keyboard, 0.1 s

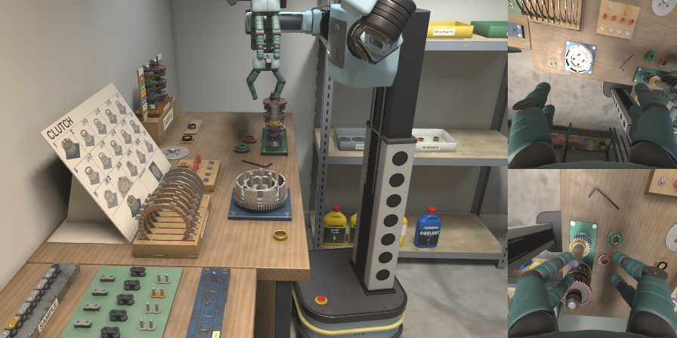R 36 367 1372, -1 100 0, -100 -1 -8, 54, tips 19 -35 131, 19 35 131, -19 35 131, -19 -35 131. L 25 175 1058, 0 100 0, -11 0 99, 112, tips 19 66 131, 19 -66 131, -19 -66 131, -19 66 131. Base. Camera 561, 0 42 91, 100 0 0

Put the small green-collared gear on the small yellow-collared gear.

R> a10 f18 s1
